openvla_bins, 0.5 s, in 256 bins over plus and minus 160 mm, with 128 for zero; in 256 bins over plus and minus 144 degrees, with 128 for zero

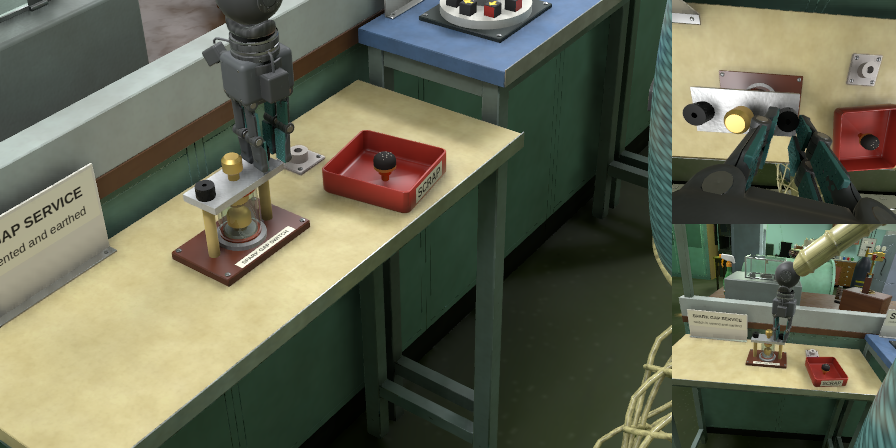R -95 -102 1516, 5 82 58, 79 -39 48, 24. Base. Camera 918, -6 -82 -58

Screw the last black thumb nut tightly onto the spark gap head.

126 129 127 128 138 135 0 128 128 128
